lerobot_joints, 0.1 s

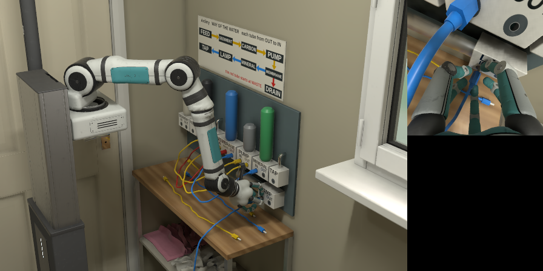R joints 46 78 91 116 49 -40, 590 -298 903, 80 16 -58, -19 -84 -50, 33, tips 0 -24 146, 29 -9 149, 16 19 147, -16 19 147, -24 -6 147. Torso joints 935. Base. Camera -578 -1834 1956, 48 79 -38, 85 -52 -1
{"j1.pos": 45.7, "j2.pos": 77.9, "j3.pos": 90.9, "j4.pos": 115.7, "j5.pos": 49.4, "j6.pos": -40.1, "grip.pos": 21, "thumb_x.pos": 0.0, "thumb_y.pos": -23.5, "thumb_z.pos": 146.1, "index_x.pos": 28.9, "index_y.pos": -9.1, "index_z.pos": 148.6, "middle_x.pos": 15.8, "middle_y.pos": 19.1, "middle_z.pos": 146.8, "ring_x.pos": -15.9, "ring_y.pos": 19.1, "ring_z.pos": 147.0, "little_x.pos": -24.5, "little_y.pos": -6.4, "little_z.pos": 147.5, "t1.pos": 935.3, "forward.pos": 0.0, "left.pos": 0.0, "turn_left.pos": 0.0}

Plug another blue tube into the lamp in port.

{"j1.pos": 47.2, "j2.pos": 81.6, "j3.pos": 90.5, "j4.pos": 120.5, "j5.pos": 58.0, "j6.pos": -46.3, "grip.pos": 20, "thumb_x.pos": 0.0, "thumb_y.pos": -23.9, "thumb_z.pos": 145.9, "index_x.pos": 33.2, "index_y.pos": -12.1, "index_z.pos": 150.1, "middle_x.pos": 15.0, "middle_y.pos": 19.0, "middle_z.pos": 146.7, "ring_x.pos": -14.7, "ring_y.pos": 18.6, "ring_z.pos": 146.6, "little_x.pos": -22.8, "little_y.pos": -6.9, "little_z.pos": 147.3, "t1.pos": 935.4, "forward.pos": 0.0, "left.pos": 0.0, "turn_left.pos": 0.0}
